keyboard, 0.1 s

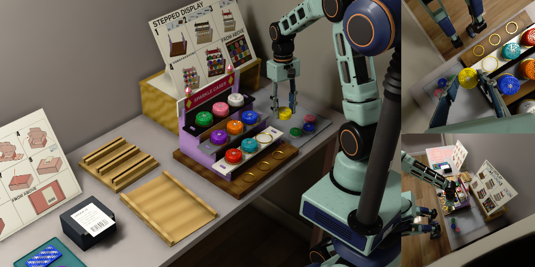R 276 1052 1510, 8 98 -15, -90 0 -44, 53. Base. Camera 1206, -1 61 79, 100 1 0

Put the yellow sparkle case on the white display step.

> a8 r1 s6 q4 x3
